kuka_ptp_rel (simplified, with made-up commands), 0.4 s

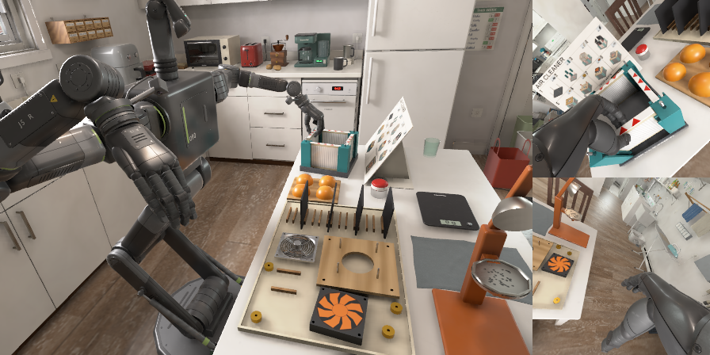R joints 90 108 -50 128 90 -92 41, 275 -455 1160, 0 0 -100, 94 -35 0, 96, tips 15 -12 123, 21 106 124, 4 106 125, -13 107 122, -28 104 102. L joints 102 108 -113 98 99 -44 -25, 318 580 898, -2 1 -100, -99 14 2, 10, tips 15 -32 125, 24 -58 125, 6 -57 125, -10 -43 55, -22 -42 51. Torso joints 306. Base. Camera 600 -840 1452, -31 83 -47, 95 32 -6

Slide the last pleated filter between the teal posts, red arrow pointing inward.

L: PTP_REL {A1 -0.43, A2 -0.58, A3 -1.79, A4 -0.68, A5 0.84, A6 2.04, A7 -1.00}
L: GRIP(0.0)
L: SET_thumb({thumb_x 0.6, thumb_y 0.9, thumb_z 0.8})
